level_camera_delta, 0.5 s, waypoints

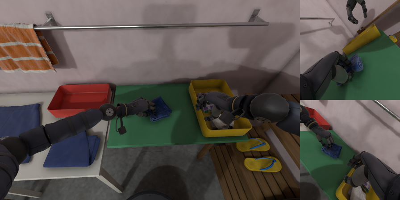R 210 445 309, -13 99 10, -38 -14 91, 33, tips 15 23 124, 21 71 125, 4 71 125, -12 72 122, -28 74 110. L 4 576 395, 48 85 23, -77 53 -36, 8, tips 16 -39 122, 21 -62 125, 4 -62 125, -13 -60 121, -27 -62 109. Base. Head 0 50. Camera 1418, 0 76 64, 100 0 0

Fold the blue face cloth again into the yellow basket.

R500500500500500500501t500501500i500500500m500500500r500501500l500500500 L502501501500500500492t500492497i500507498m500504499r500502500l499502500 E500498
